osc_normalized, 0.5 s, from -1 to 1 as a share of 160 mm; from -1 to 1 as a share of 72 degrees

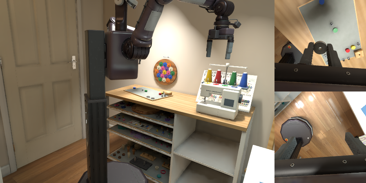R 399 -432 1201, 0 0 -100, 0 -100 0, 110. L 403 576 1057, 0 0 -100, 99 -16 0, 29. Base. Camera -297 -1131 1251, 37 89 -25, 93 -37 3

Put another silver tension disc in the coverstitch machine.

[0.000, 0.000, 0.000, 0.000, 0.000, 0.000, -1.00, 0.000, 0.000, 0.000, 0.000, 0.000, 0.000, 0.57, 0.000, 0.000, -0.133]
